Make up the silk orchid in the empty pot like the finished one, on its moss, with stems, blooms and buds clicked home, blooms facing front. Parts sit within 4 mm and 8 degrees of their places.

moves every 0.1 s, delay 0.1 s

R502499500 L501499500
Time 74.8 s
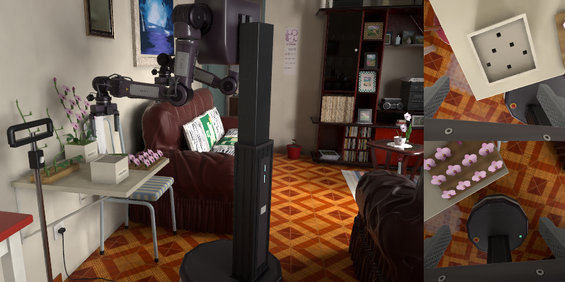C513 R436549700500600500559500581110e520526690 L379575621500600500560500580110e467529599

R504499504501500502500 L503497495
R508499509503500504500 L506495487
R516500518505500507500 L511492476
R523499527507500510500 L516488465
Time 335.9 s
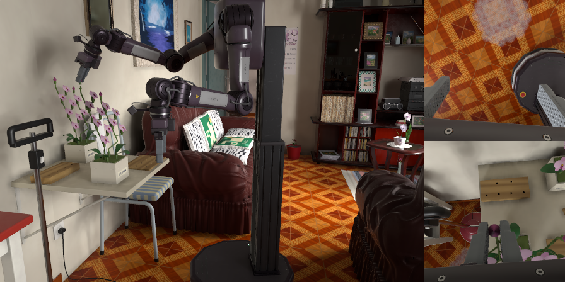C513 R356518617451587510520500598013e452495665 L458572514500600500493500600110e525534574

R501502502500499499500
R501504502
R501504501
R502504501
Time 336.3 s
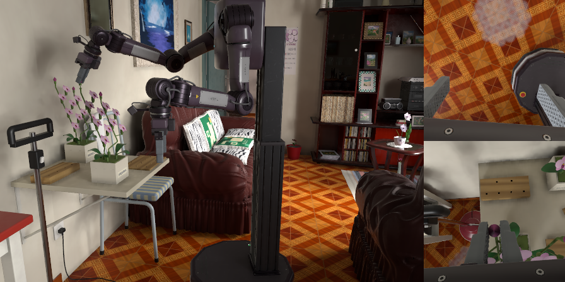C513 R356519617452587510519499598013e452495665 L458572514500600500493500600110e525534574

R502503502
hold
hold
hold
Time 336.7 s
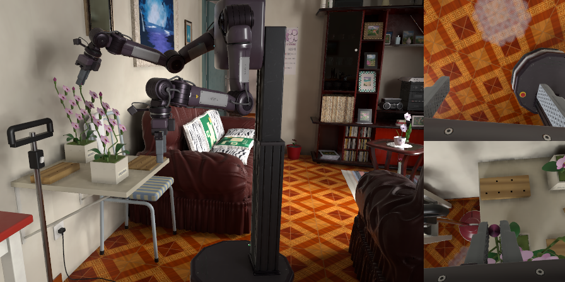C513 R356520617452587510519499598013e452496665 L458572514500600500493500600110e525534574

R501503501
R501508501
R501510502
R501513502499500498500
R500513502
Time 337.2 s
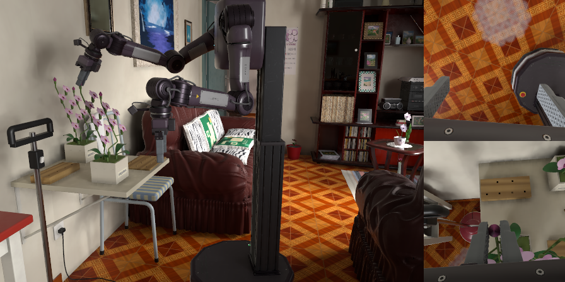C513 R356521617451586509519500598013e452496665 L459571514500600500493500600110e525534573

R501512502
R501505502501500498500
R502499502501500499500
R502497502
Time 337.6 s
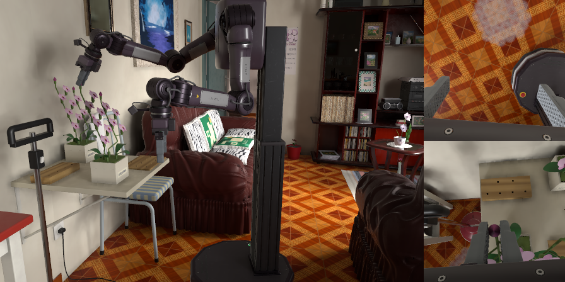C513 R356521617451587510519499598013e452496665 L458572514500600500493500600110e525534573

hold
hold
hold
R502497501
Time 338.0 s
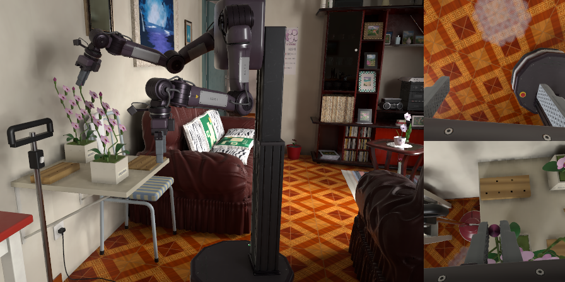C513 R356521617452587510519499598013e452496665 L458572514500600500493500600110e525534573

hold
R502497501500500500511
hold
hold
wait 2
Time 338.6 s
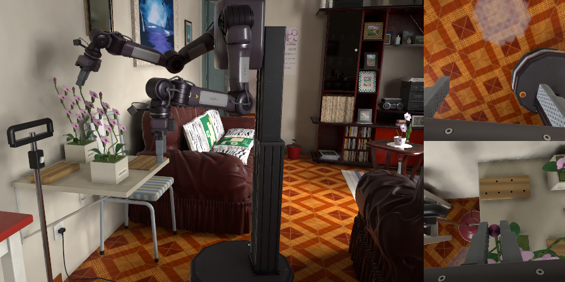C513 R356521617451587510519499598024e452496665 L458572514500600500493500600110e525534574

hold
hold
hold
hold
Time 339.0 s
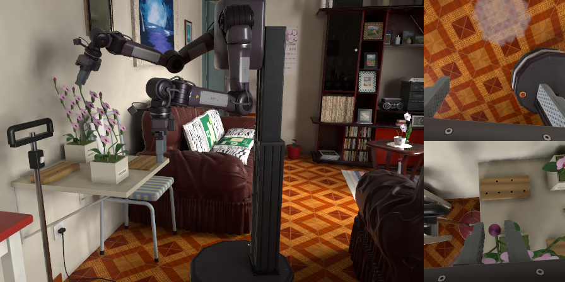C513 R356521617452587510519499598024e452496665 L458572514500600500493500600110e525534574

hold
R506492501
R510486500
R513482500
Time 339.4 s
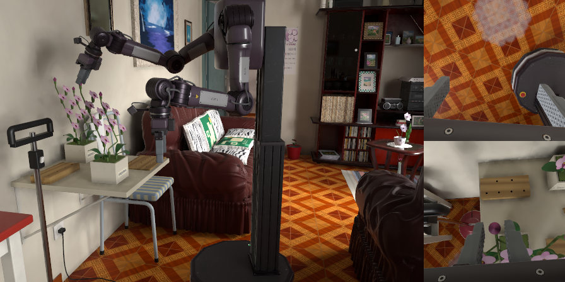C513 R357518616452587510519499598024e453496665 L458572514500600500493500600110e525534574

R516482499499500500535
R524490496
R533501494
R538510493
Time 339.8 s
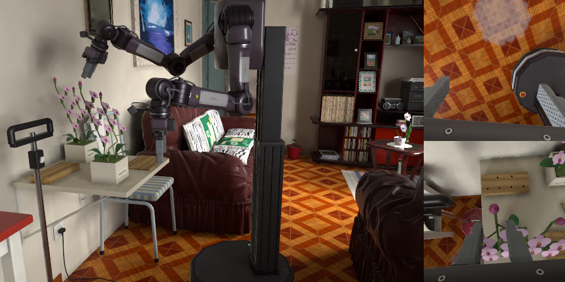C513 R368514614452587509519500598042e456502666 L458572514500600500493500600110e525534574

R539514493
R531512495
R521507497
R511503499
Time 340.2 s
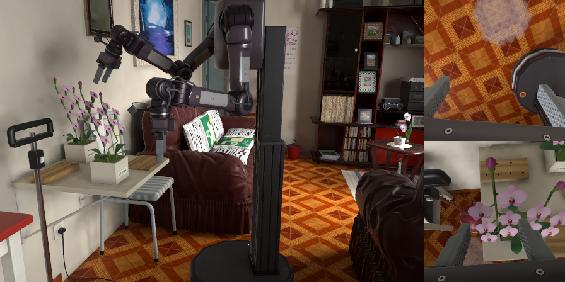C513 R381519611451587509519500598059e461509669 L458572514500600500493500600110e525534573

hold
hold
hold
hold
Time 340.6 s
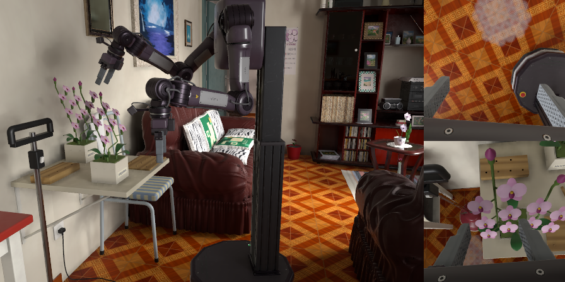C513 R381519611452587509519500598059e461510669 L458572514500600500493500600110e525534573

hold
hold
hold
hold
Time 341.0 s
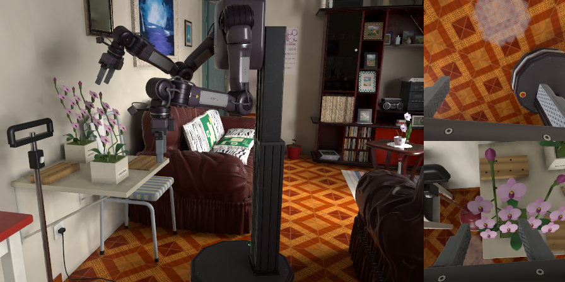C513 R381519611452587509519500598059e461509669 L458572514500600500493500600110e525534573

hold
hold
hold
hold
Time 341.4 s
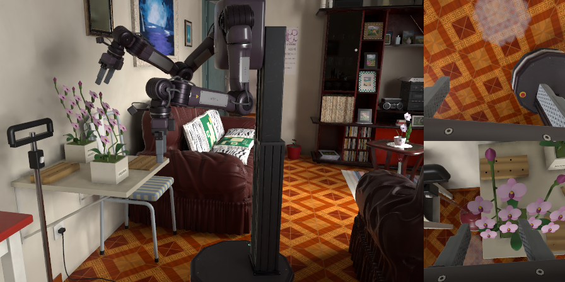C513 R381519611452587509519500598059e461509669 L458572514500600500493500600110e525534573

done
